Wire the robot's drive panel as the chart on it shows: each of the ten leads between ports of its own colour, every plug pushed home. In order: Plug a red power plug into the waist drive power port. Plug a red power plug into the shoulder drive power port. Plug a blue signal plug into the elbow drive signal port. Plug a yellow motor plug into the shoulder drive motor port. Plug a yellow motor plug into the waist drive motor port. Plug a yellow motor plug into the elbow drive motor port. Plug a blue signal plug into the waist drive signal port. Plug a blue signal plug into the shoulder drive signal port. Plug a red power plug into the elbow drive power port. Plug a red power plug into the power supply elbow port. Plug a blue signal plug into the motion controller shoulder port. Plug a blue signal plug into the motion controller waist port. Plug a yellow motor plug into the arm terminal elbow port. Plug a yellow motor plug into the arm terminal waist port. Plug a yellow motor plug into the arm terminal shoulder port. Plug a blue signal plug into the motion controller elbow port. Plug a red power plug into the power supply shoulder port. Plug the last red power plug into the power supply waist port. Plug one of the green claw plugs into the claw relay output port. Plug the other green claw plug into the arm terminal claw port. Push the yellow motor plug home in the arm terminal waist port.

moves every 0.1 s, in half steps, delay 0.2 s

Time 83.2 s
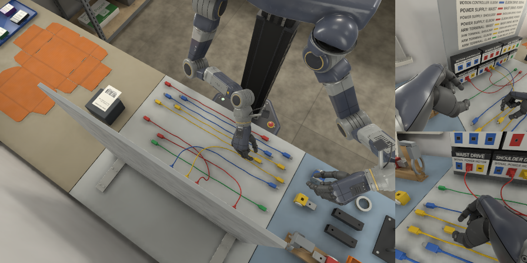C567 R549753330551580468446500416012t515528625i515566626m506544574r490540566l478539560e490735428 L582696293450579535572516567012t515472624i515434625m507456574r490460566l479461560e632713347

R508520499
R506514499
R504510499
R502506500
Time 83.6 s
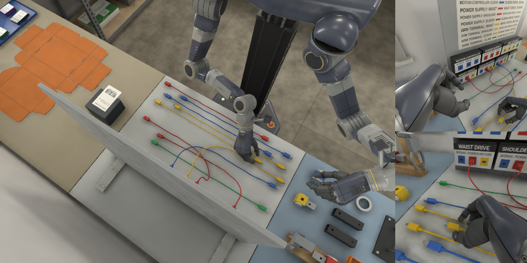C567 R551759329550580468446500416012t515528625i515566626m506544574r490540566l478539560e490735427 L582696293450579535572516567012t515472624i515434625m507456574r490460566l479461560e632713347

R500502502
hold
Rt500505500i500495500
Rt500506500
Rt500506500i500494500
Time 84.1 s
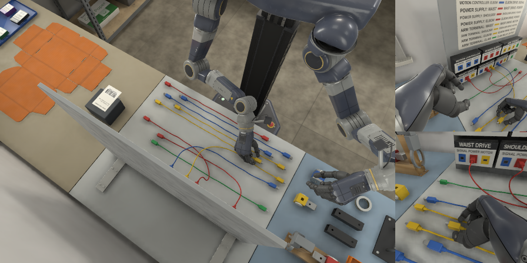C567 R552759329550580467445500416012t515528625i516565626m506544574r490540566l478539560e490735427 L582696293450579535572517567012t515472624i515434625m507456574r490460566l479461560e632713347

Rt500506500i500492500
Rt500506499i500492499
Rt500504500i501490499
Rt501508498i502488497r500500499l501500499
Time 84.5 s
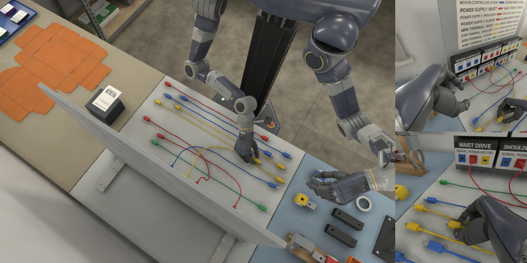C567 R552759328550580467445500416003t515535625i515561627m506544574r490540566l478539560e490735427 L582696293450579535572516567012t515472624i515434625m507456574r490460566l479461560e632713347

Rt501515495i503481493m500500497r500500497l501500497
R501502504t502522492i504476490
R501496504i504477491m500500497r500500497l501500497
R501486504m500500497r500500497l500500498
